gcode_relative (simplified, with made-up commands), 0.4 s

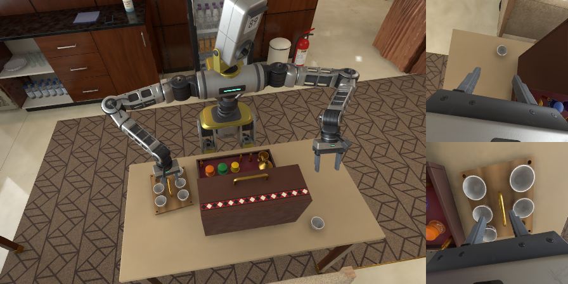R 313 -338 94, 4 1 -100, 16 -99 0, 50. L 473 314 259, 48 -4 -87, -9 -100 0, 70. Base. Camera 950 -186 1105, -64 6 -77, 16 99 -5

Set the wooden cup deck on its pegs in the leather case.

T1 G91 G1 X-2.9 Y-10.9 Z-0.8 A-0.2 B1.5 C-2.3 S50.1
